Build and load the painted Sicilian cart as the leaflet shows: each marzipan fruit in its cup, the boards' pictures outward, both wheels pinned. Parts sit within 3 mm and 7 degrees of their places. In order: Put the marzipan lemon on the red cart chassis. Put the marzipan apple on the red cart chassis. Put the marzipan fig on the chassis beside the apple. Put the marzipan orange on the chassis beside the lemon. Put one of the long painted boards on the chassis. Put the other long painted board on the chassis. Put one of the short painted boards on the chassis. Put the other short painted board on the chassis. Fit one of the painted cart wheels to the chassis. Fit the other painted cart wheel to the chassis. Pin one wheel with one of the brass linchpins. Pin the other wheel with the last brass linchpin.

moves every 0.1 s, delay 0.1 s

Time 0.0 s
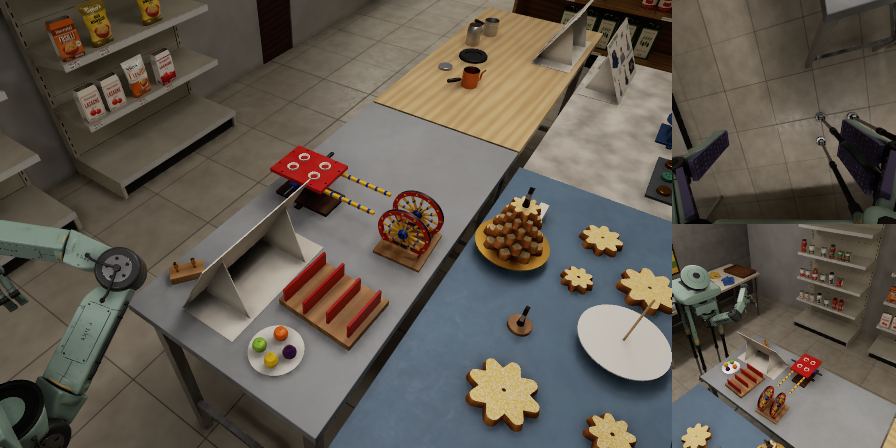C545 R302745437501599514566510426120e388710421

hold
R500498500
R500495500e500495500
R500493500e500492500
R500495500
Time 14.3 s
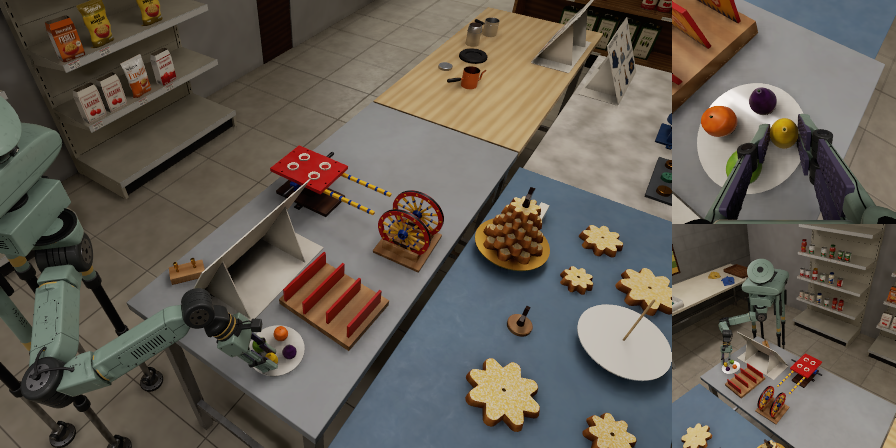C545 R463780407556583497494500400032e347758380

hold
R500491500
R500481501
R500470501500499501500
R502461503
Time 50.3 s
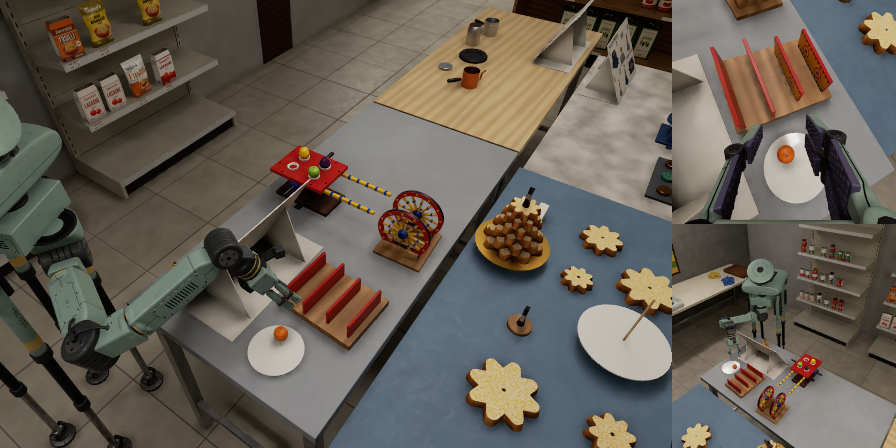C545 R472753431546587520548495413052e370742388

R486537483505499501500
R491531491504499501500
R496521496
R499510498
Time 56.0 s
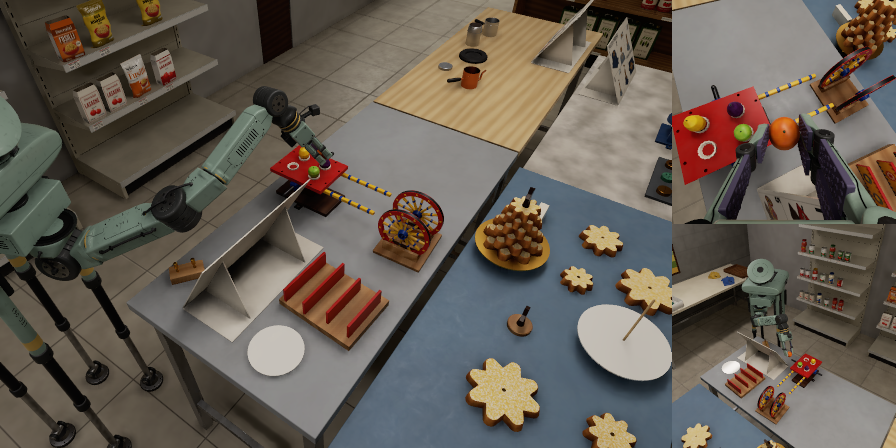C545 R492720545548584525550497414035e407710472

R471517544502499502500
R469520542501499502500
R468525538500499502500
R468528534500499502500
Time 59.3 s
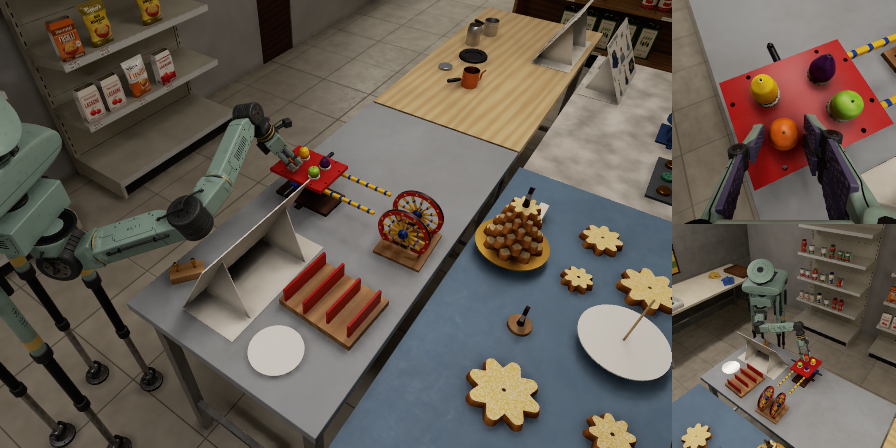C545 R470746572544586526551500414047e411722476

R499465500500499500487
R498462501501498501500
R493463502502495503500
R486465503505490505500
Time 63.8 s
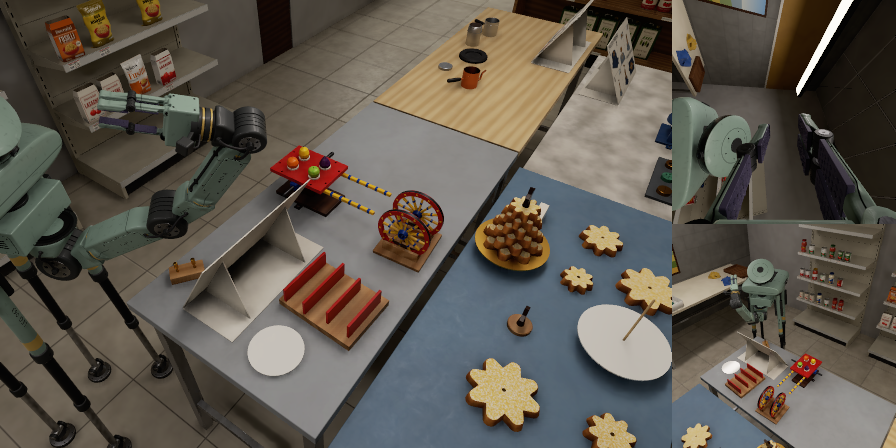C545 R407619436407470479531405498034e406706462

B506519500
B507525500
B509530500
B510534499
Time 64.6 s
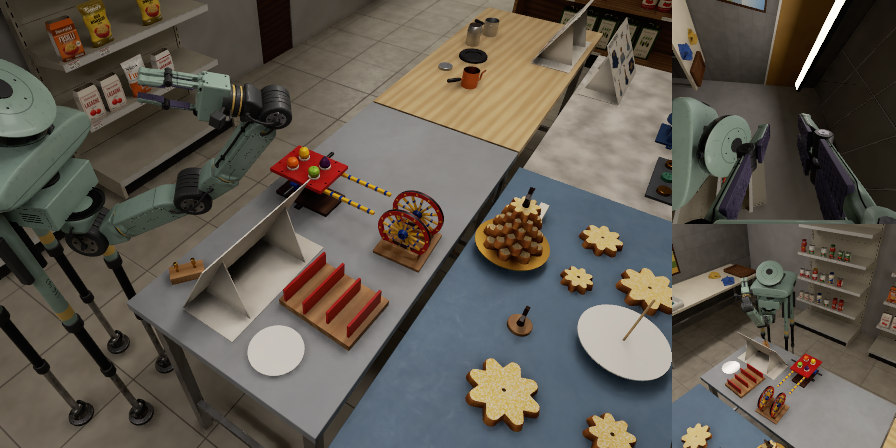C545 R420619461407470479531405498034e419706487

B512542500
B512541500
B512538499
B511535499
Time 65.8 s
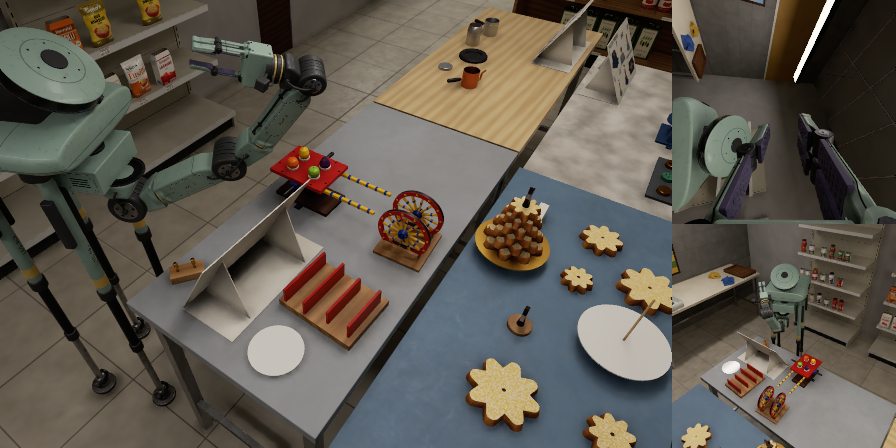C545 R435619490407470479531405498034e435706517

B525518500
B534525500
B541530500
B547534500
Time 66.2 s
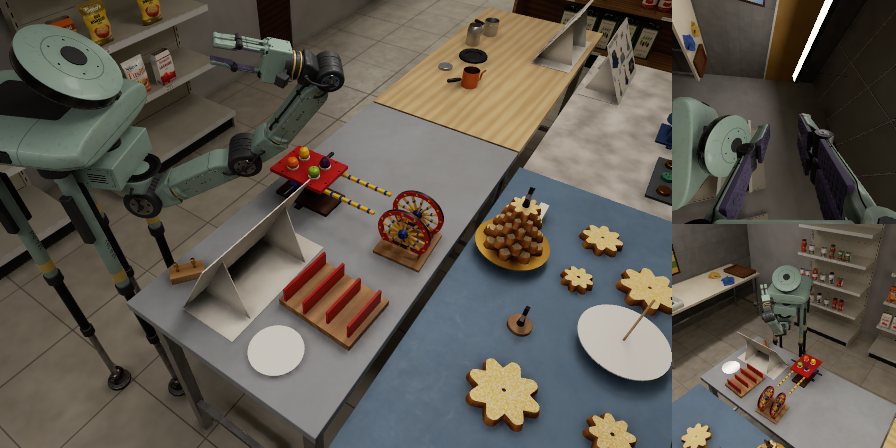C545 R450619498407470479531405498034e450706524

B551537500
B554540500
B554540500
B552537500
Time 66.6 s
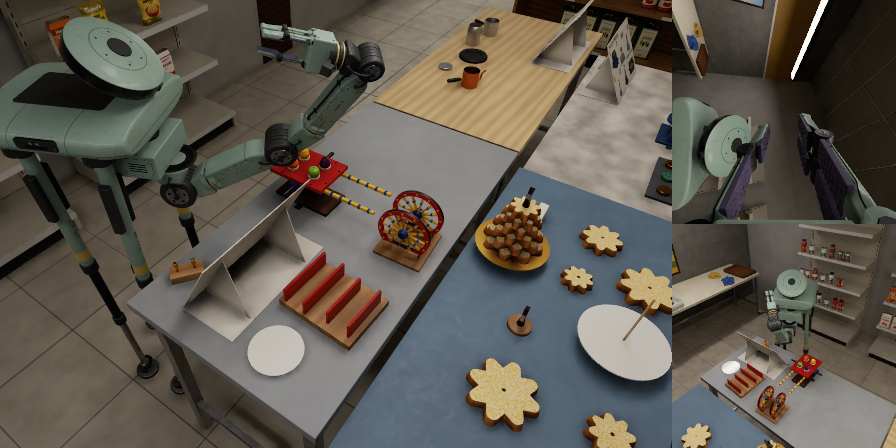C545 R476620510407470479531405498034e475706536

B548534499
B544532499
B536527500
B528521500
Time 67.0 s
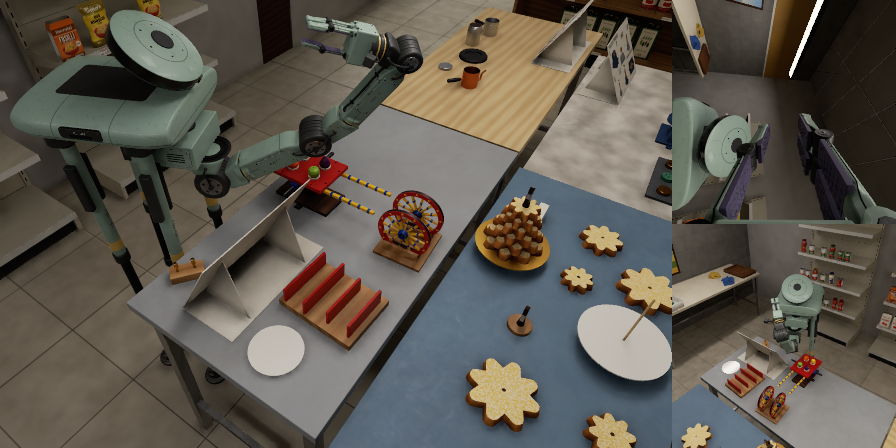C545 R498620520407470479531405498034e496706545

B519513500
B510506500
hold
hold
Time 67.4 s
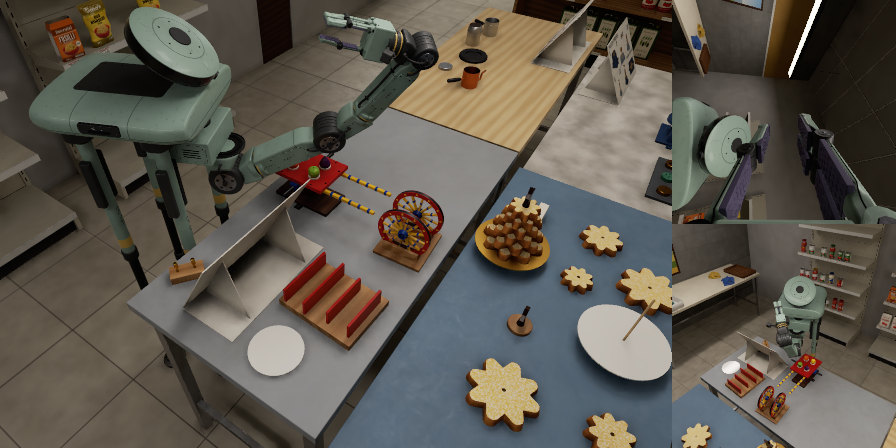C545 R503620522407470479531405498034e502706548

hold
hold
hold
hold
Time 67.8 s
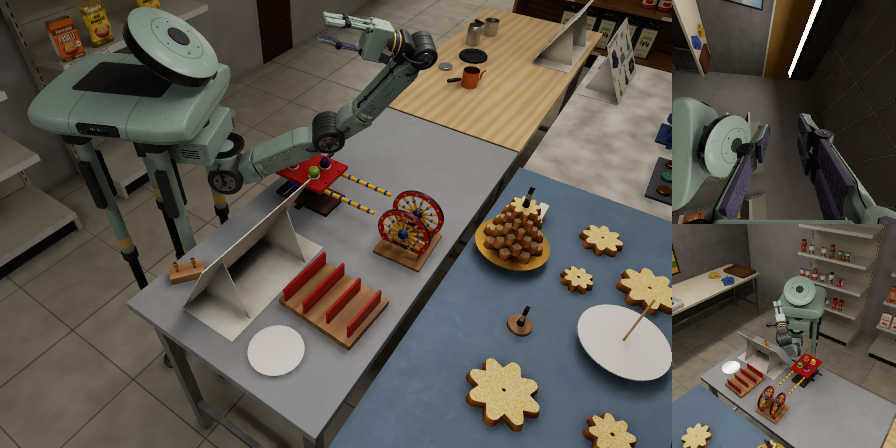C545 R503620522407470479531405498034e501706548

hold
R499501498501500500500
R494503490505499498500
R485506478512498495500
R475512464520496492500
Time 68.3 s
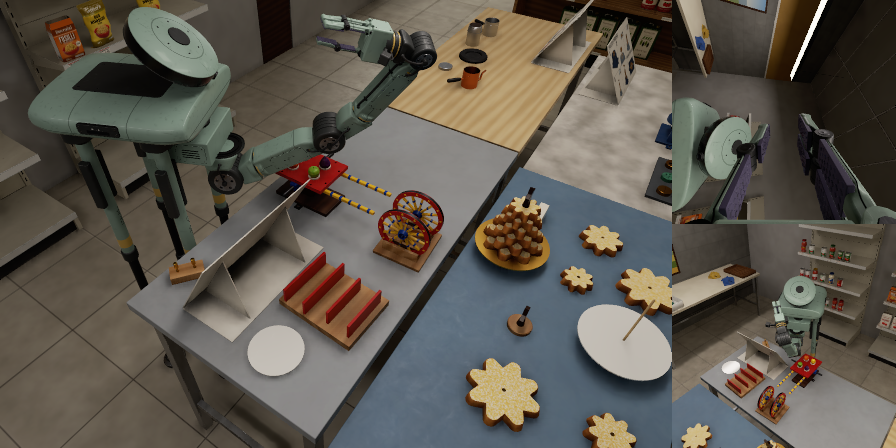C545 R500621518406475476528405490034e502706548

R468521450527494489500
R465533440533492487500e499498494
R463545433539489485500e498498494
R463560428543485483500e498497495
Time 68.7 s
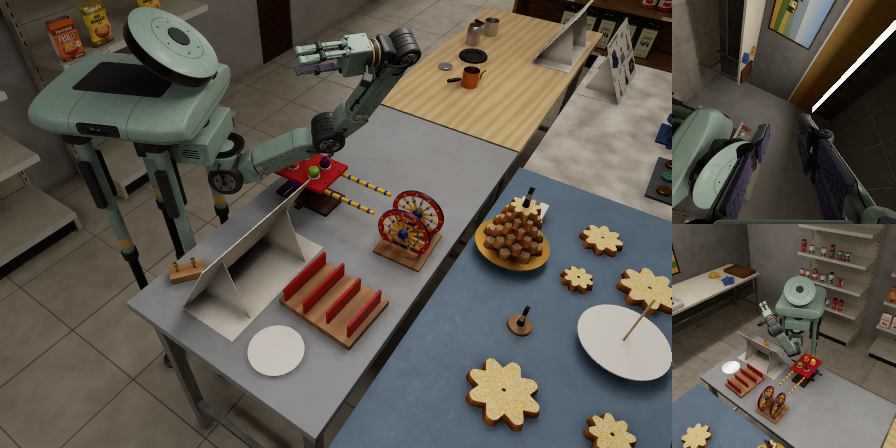C545 R485634493408508461515415449034e501705546

R466575429546482482500e498497496
R472591432549479480500e497497496
R480604440549475478500e498497495
R489610454546473476500e499499496
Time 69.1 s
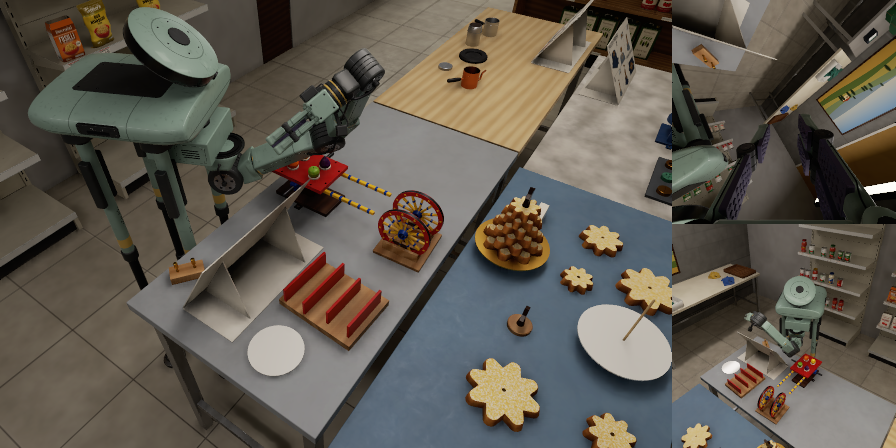C545 R472671465430560461519463409034e500705543

R498613469543472474500e498497496
R506612484540472473500e498497497
R512608498536473472500e498498497
R516598509530476472500e499498498
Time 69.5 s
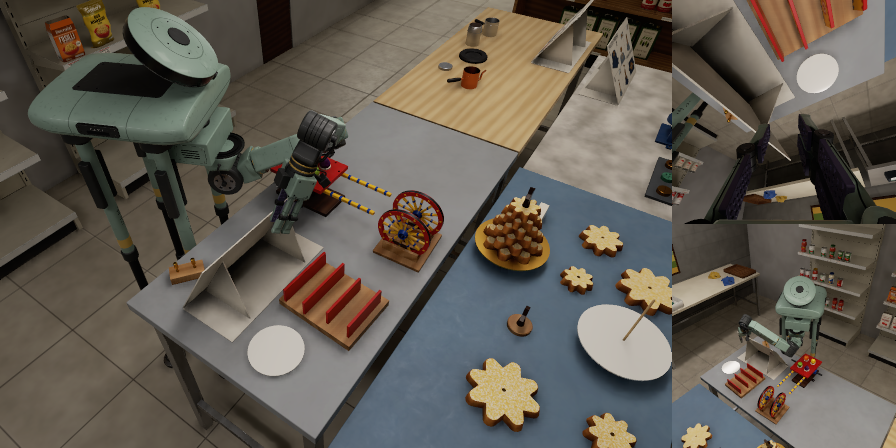C545 R474719456472595489550505414034e500705541

R517582517524480474500e499498498
R516570522520483475500e499498498
R515559523516487477500e499499498
R514546522512490481500e499499499
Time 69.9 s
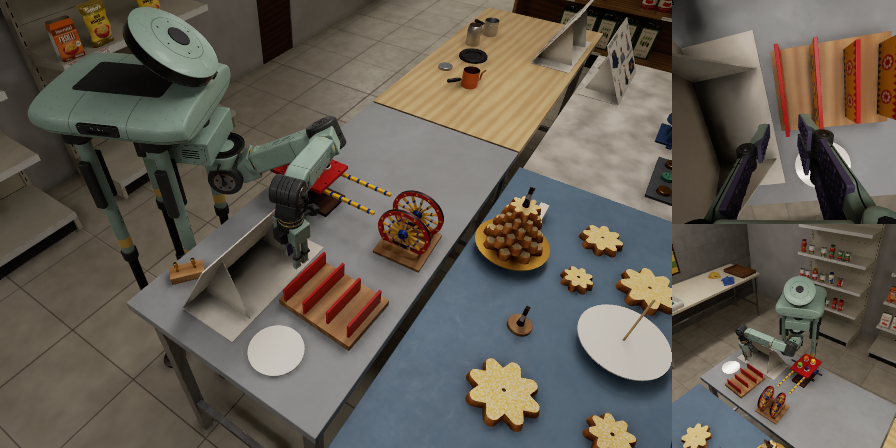C545 R481750465507598517572506431034e500704541

R511534519508493486500
R507523514505495490500
R503512508503497494500
R501504503
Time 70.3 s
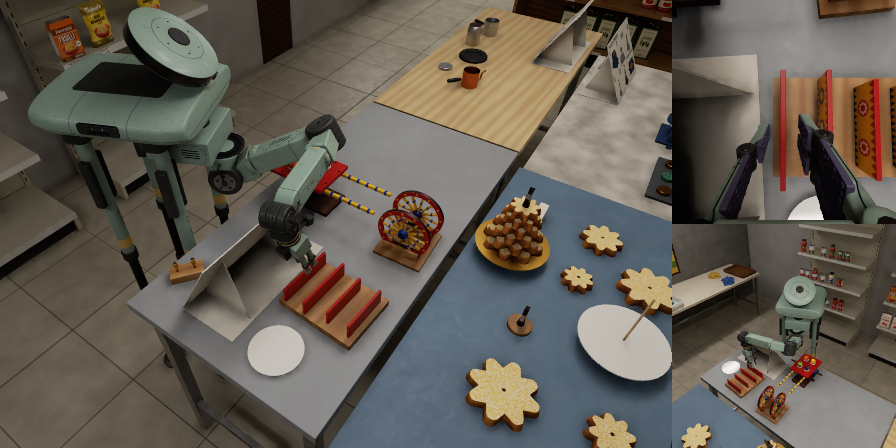C545 R484761471521594527579500438034e499703541

hold
hold
R500506500e503506498
R500513500
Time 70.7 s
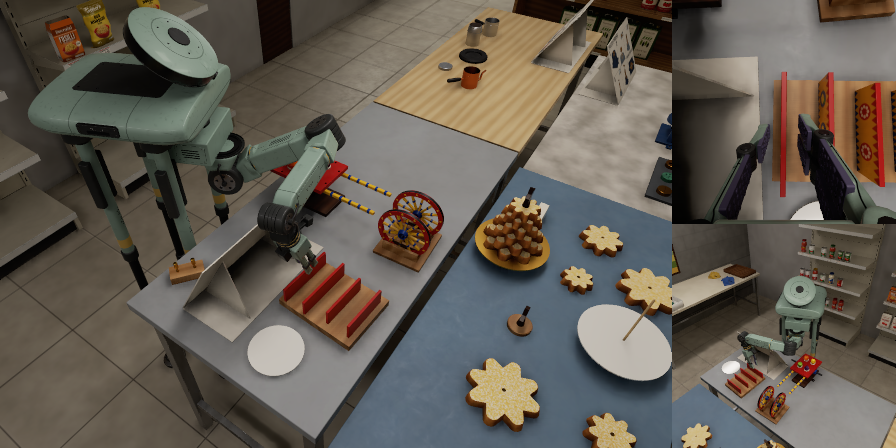C545 R484762471521594527579500438034e500704540

R500519500500501501500
R500520500
R499518500
R499515500
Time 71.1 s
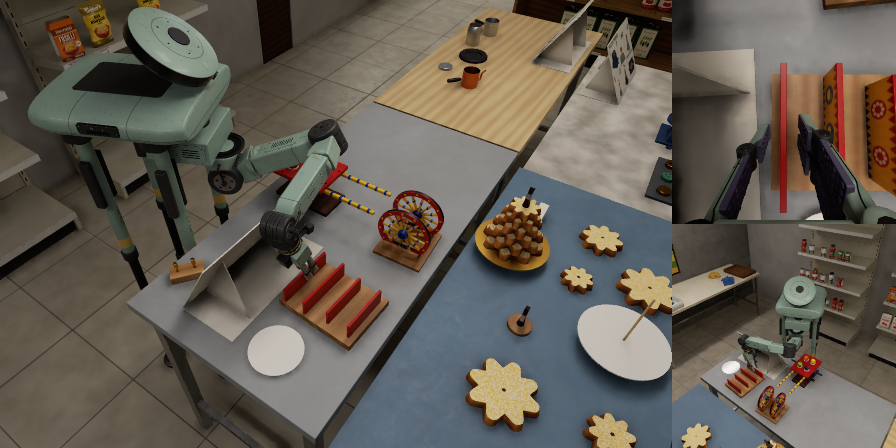C545 R484770471521594527578500437034e501708540

R500509500
hold
hold
R500499500500500500466
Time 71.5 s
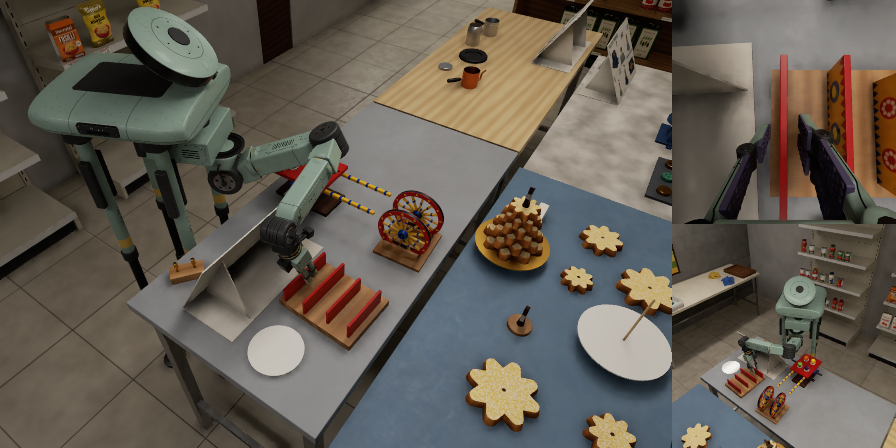C545 R484772471521594527578500437034e502709540

hold
R500500500
hold
hold
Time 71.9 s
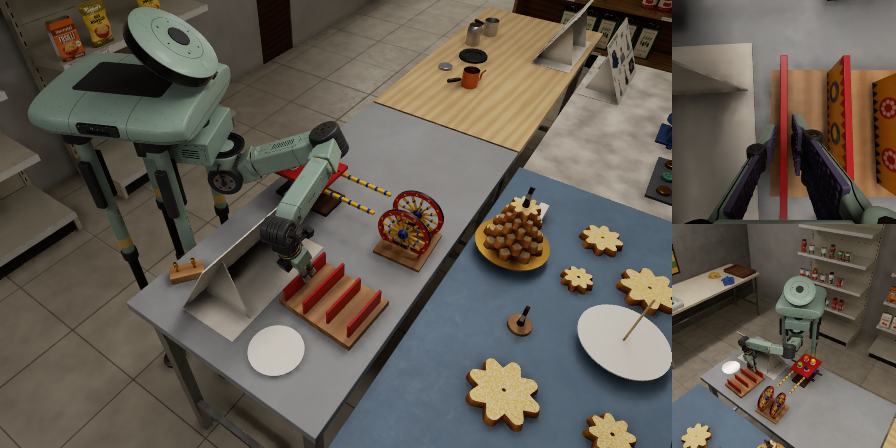C545 R484772471521594527578500437010e502709540

hold
hold
hold
hold
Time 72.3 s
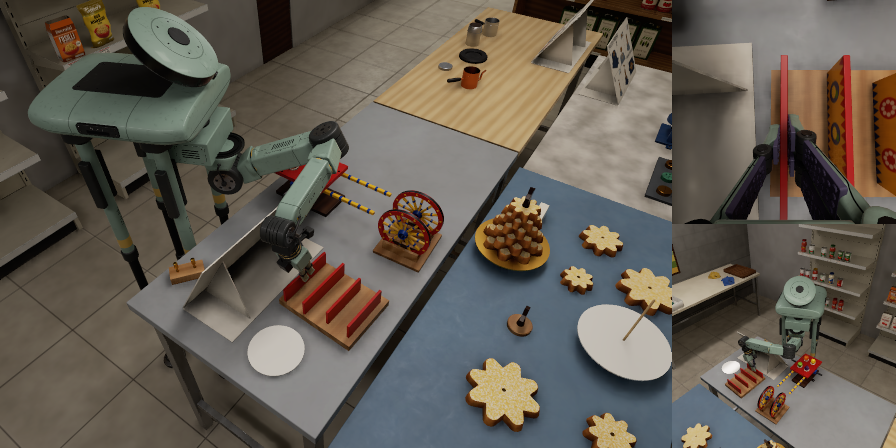C545 R484772471521594527578500437007e502709540

hold
hold
hold
R500492500
R500482500
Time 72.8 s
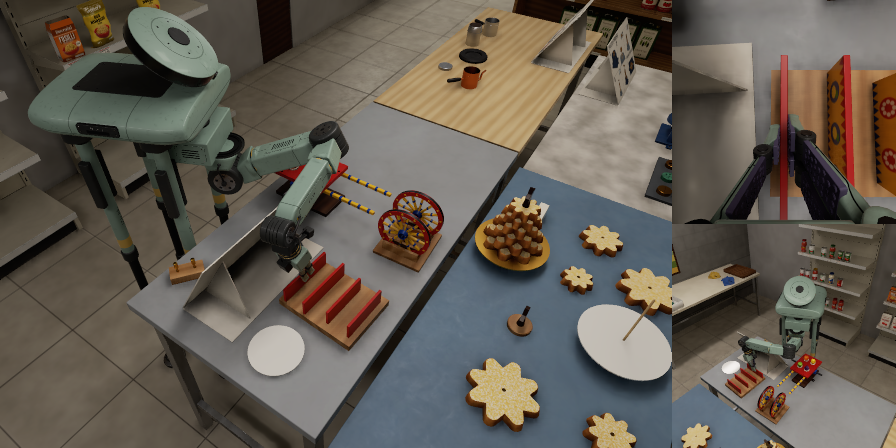C545 R484772471521594527578501437007e502708540

R502470500498502500500
R504461501496504500500e496488513
R510455503493509500500e497489523
R517451505490514499500e498492532
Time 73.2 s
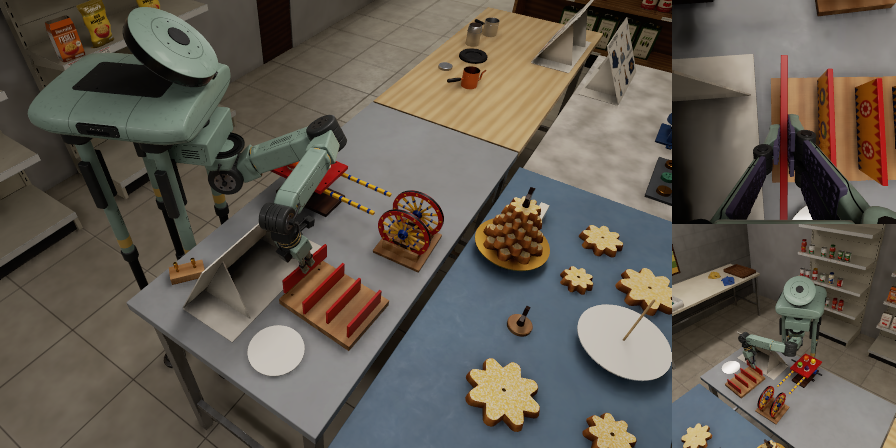C545 R485758471522595521575498434007e500703546

R524451507488517498500e499496538
R529453509488520496500e501502539
R533455510490522495500
R534457511492523493500
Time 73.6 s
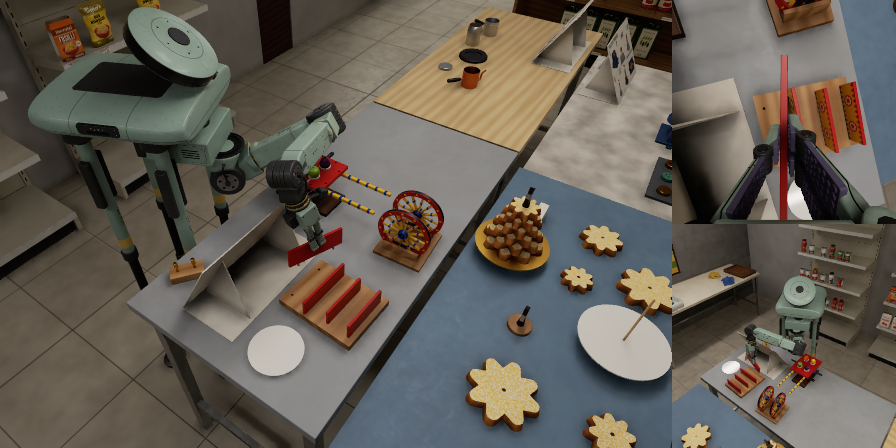C545 R496738475528596498555483418007e500703562

R536458513495524492500
R537460516498524491500
R538462519502523491500
R536465522505522491500
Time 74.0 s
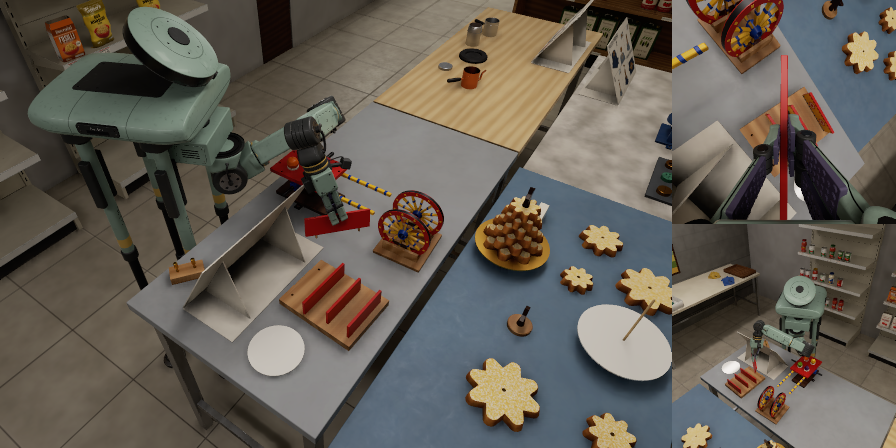C545 R511720481535592481521473406007e499705573

R530470530508520492500e496500515
R523477538511519492500e493499520
R509488546513519493500e484493533
R495499549513517495500e480494541
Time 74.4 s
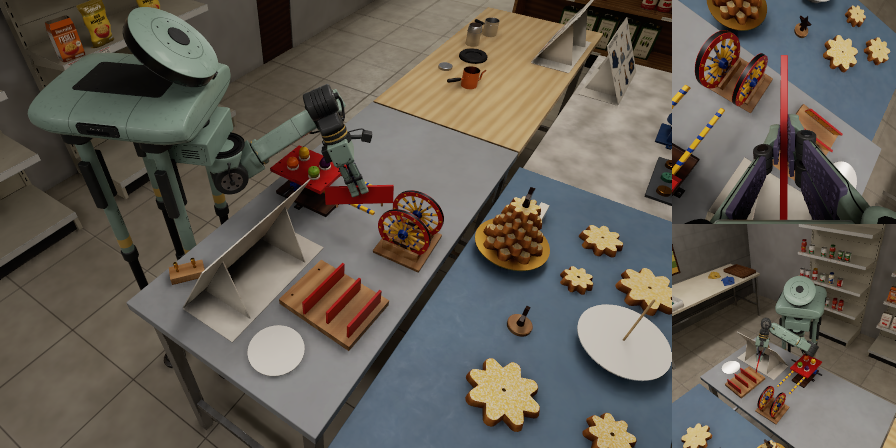C545 R523708495539590482489485402007e496704582

R483508551513516496500e475495546
R476514549513515498500e471496547
R472517547512513499500e469499545
R470518545510510500500e467502544
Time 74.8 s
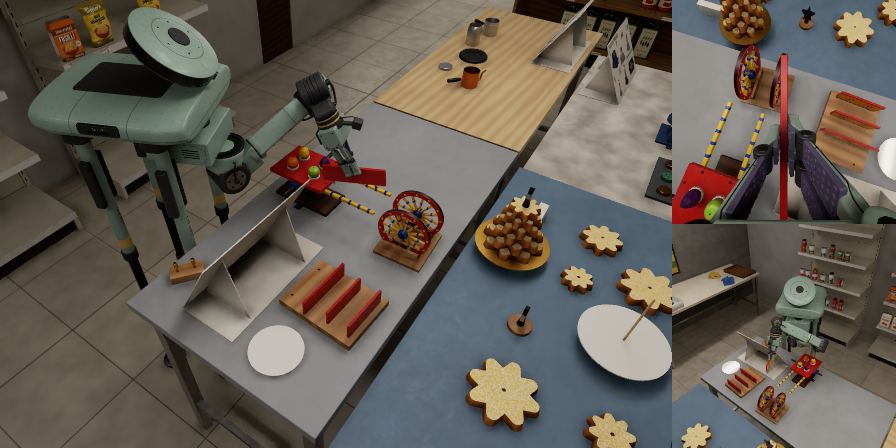C545 R515712516542590489466504406007e484703602

R469520544507505501500e465505543
R469520543504501502500e461506541
R471519540502500502500e458507538
R475516535e454505534
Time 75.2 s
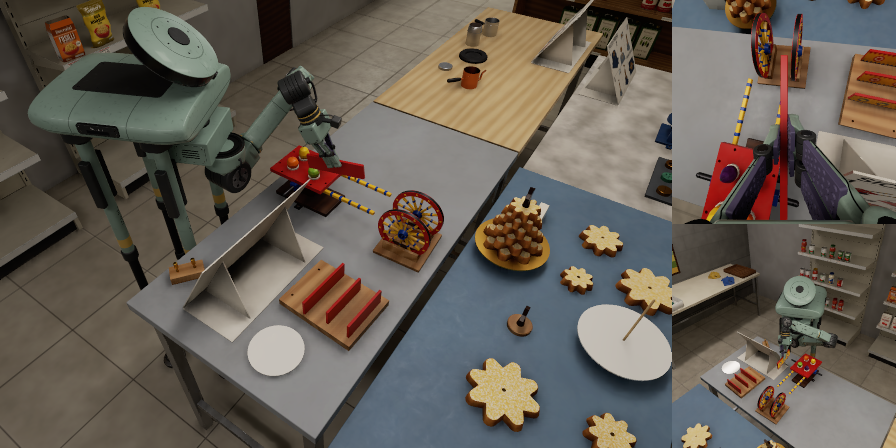C545 R502720535541591494460512409007e467706620

R481512526501499501500e464505524
R487508517e481507514
R494505509
hold
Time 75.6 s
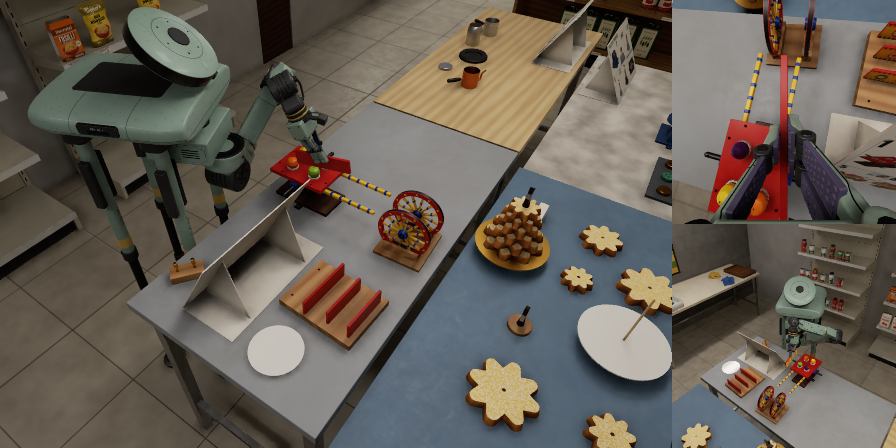C545 R495724545541591495460513409007e457709628

hold
hold
B495498500
B484495500
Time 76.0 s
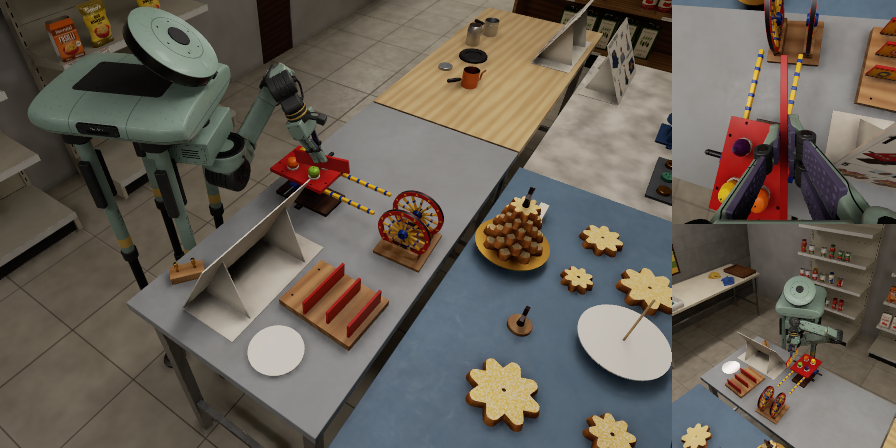C545 R495725545540591495460513409007e456709628

B473492500
B467490500
B473492500
hold
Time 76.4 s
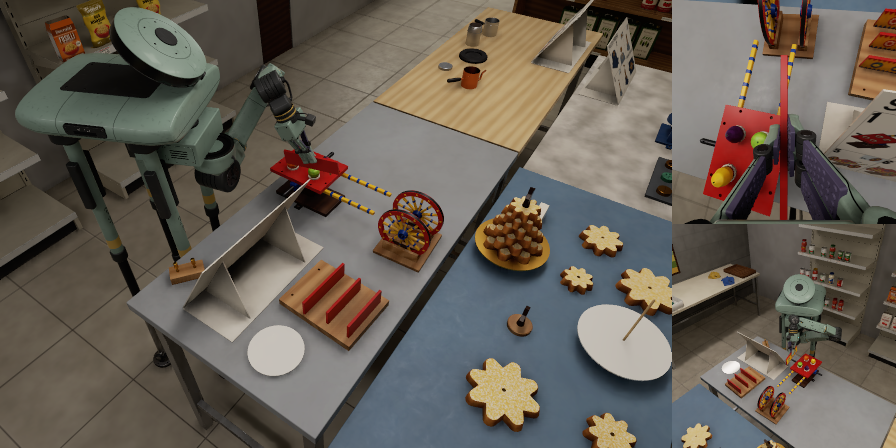C545 R483724544541591495460513409007e444709626

hold
hold
hold
hold
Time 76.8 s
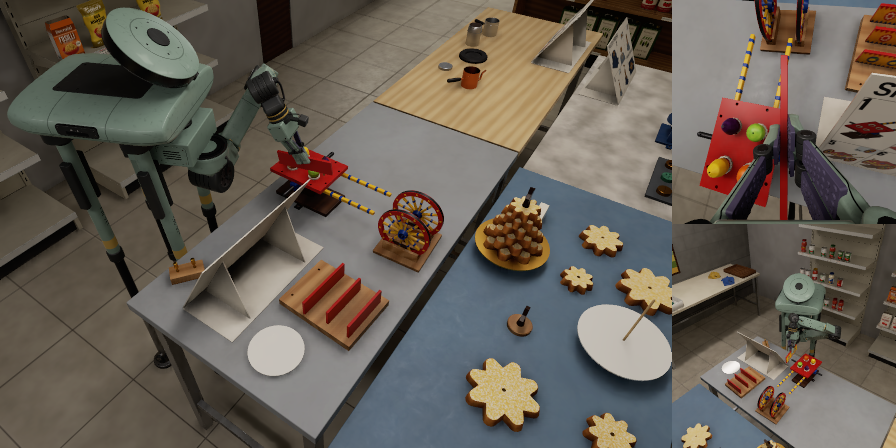C545 R482725544540591495460513409007e444709626

hold
hold
hold
R500500501
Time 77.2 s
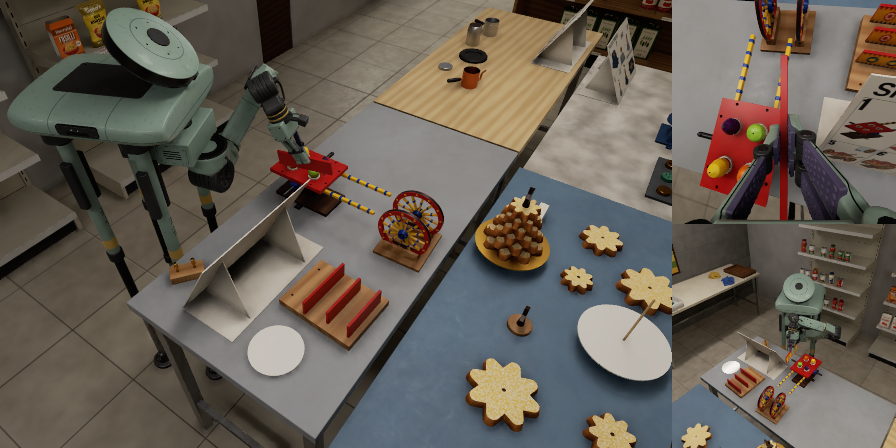C545 R482725544540591495460513409007e444709626

R502500507e488499505
R504500516e477499509
R507500527502499500500e472503513
R510500536504499499500e468504513
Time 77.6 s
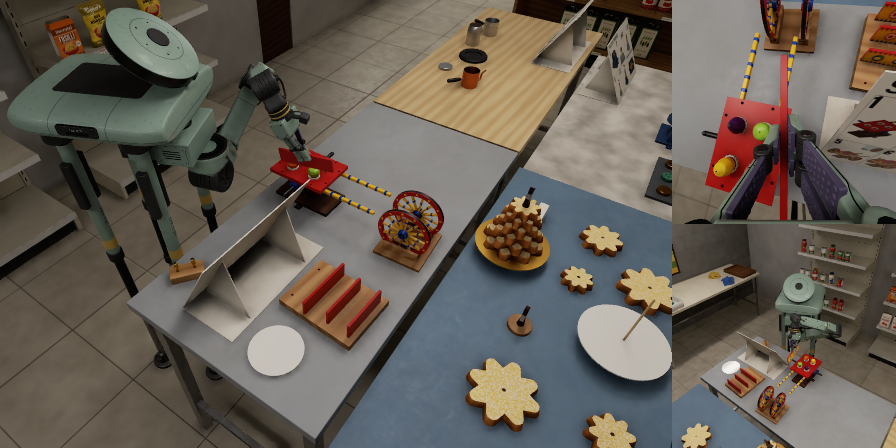C545 R484725550540591496461514409007e436709630

R513501544507500500500e468505513
R513502549509502500500e465503511
R514505550508504501500e461502509
R513507549505506502500e465508509
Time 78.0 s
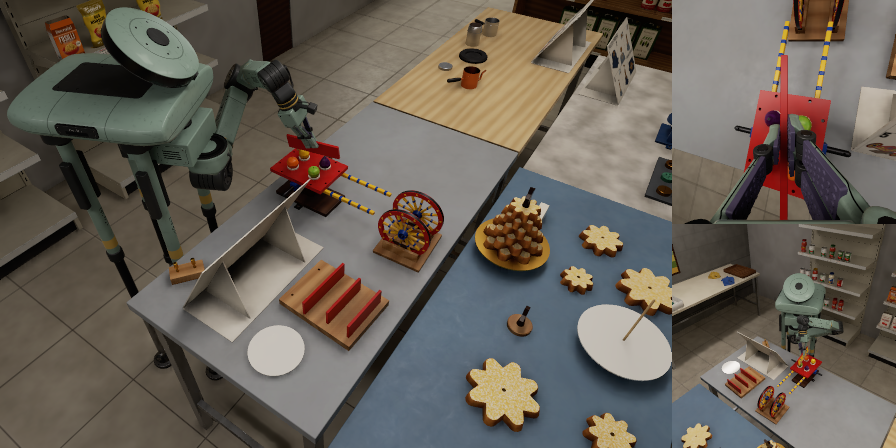C545 R490726570540592504458522412007e421711635

R512512545497508504500e471518510
R510518538491509506500e478526511
R507522526488508506500e489530510
R504524515488506505500e491526508
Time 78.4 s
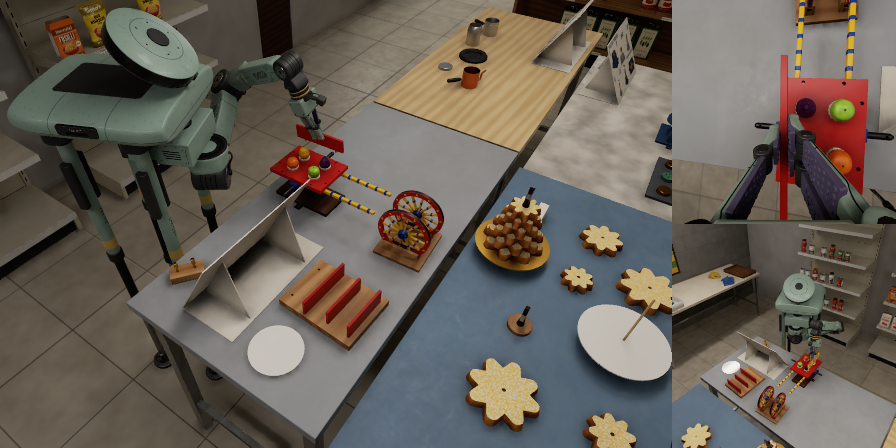C545 R494733586532594490446509417007e412722639

R502520506492504503500e490513504
R500514502495502502500e491504501
R500508500498501501500
hold
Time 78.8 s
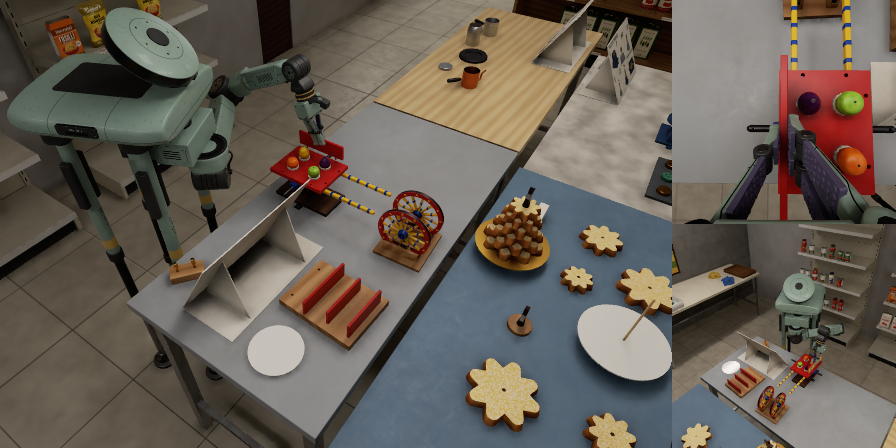C545 R494740588528594480442500418007e409726640

R500500500
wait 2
R500501500
R500503500
R500505501
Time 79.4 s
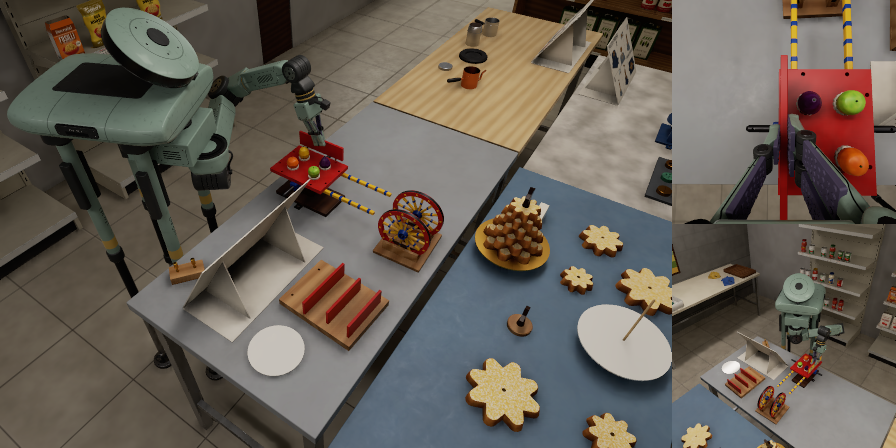C545 R494741588528594480442500418007e409726640

R500505501500500501500
R500505500
R500505500
R500504500
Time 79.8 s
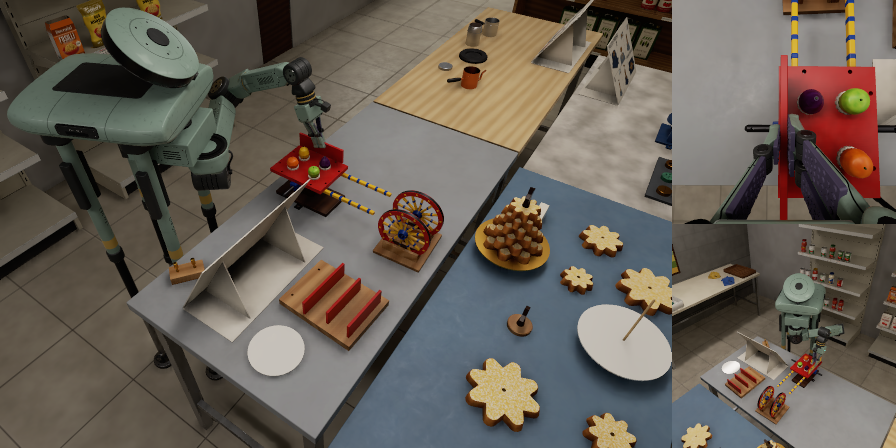C545 R494743588527594480442500418007e409727641

R500504500
R500505500
R500505500
hold
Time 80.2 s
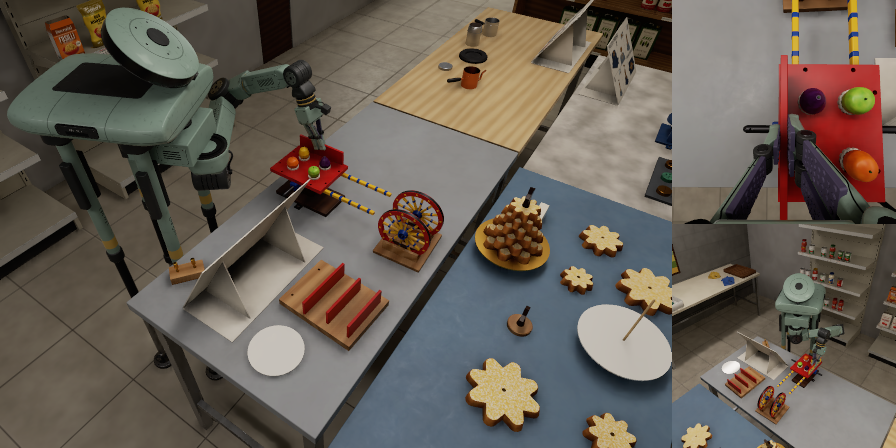C545 R494745588527594480442500418007e408728641

hold
hold
R500500500500500500511
hold
hold
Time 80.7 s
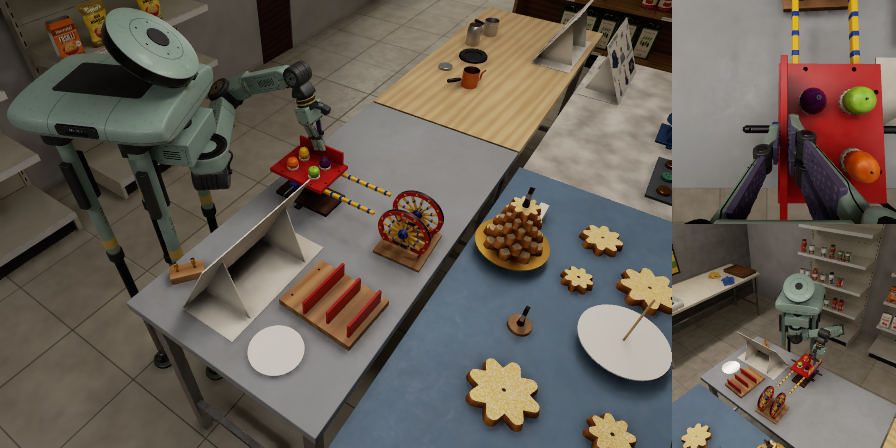C545 R494745588528594480442500418013e408728641

hold
hold
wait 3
R500491500
R500483499
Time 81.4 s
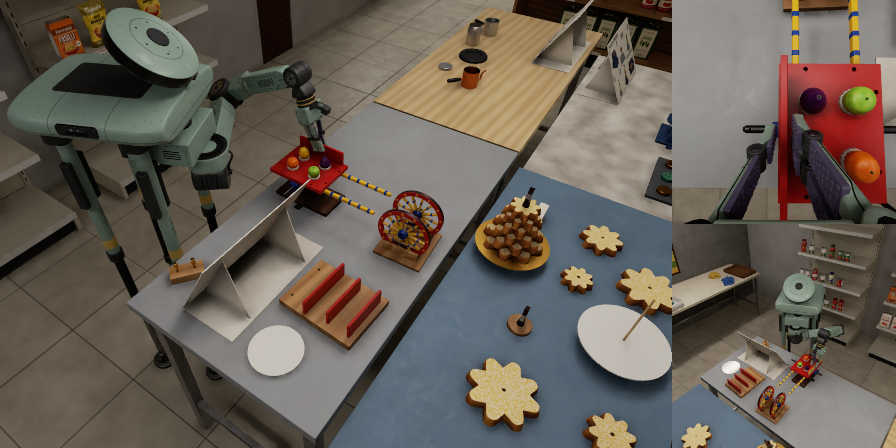C545 R494745588527594480442500418018e408728641

R500479497500501499500
R501479493501503499500
R504482482503506498500
R507487471506509496500
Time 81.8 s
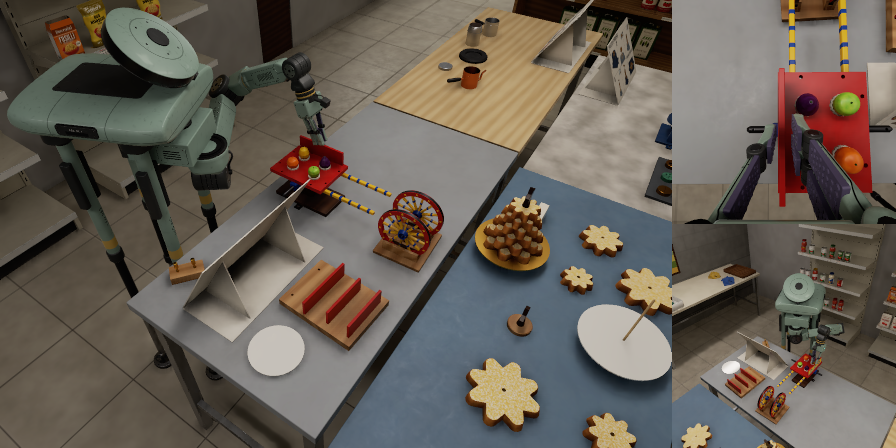C545 R495736586528594480440501420018e412722639

R509491460508514494500
R512493452510518492516
R514495447511522491500
R516496447511524491500
